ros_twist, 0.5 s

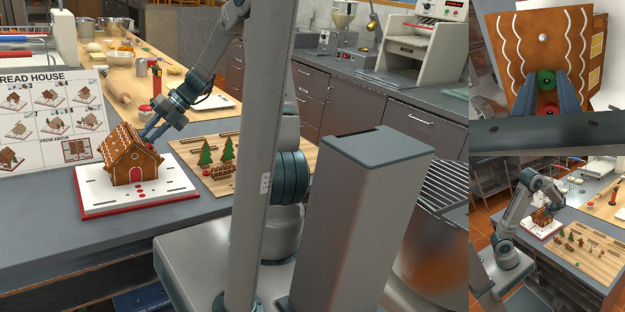R 533 109 139, 4 70 -71, -4 -71 -71, 22. Base. Camera -429 406 603, 75 -47 -46, -50 -87 8

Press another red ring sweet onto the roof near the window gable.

twist: {linear: {x: 0.001, y: -0.001, z: 0.003}, angular: {x: 0.00, y: 0.00, z: 0.00}}
gripper: {position: 0.037}
cmd_vel: {linear: {x: 0.000, y: 0.000}, angular: {z: 0.002}}
